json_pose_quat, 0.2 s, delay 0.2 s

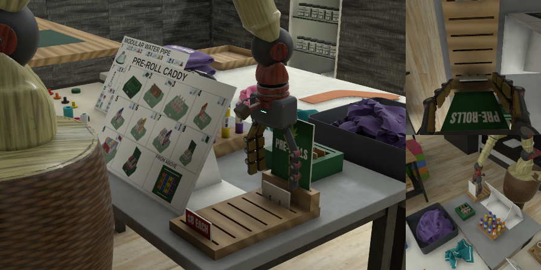R 551 -59 92, 8 2 -100, -23 97 0, 98. Base. Camera -61 -1024 598, 39 85 -35, 91 -42 0
{"arm": {"position": [0.551, -0.059, 0.092], "rotation": [0.040, -0.114, 0.993, 0.004], "gripper": 0.098}, "base": [0.000, 0.000, 0.000]}

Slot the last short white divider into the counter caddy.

{"arm": {"position": [0.551, -0.058, 0.085], "rotation": [0.042, -0.115, 0.993, 0.004]}}
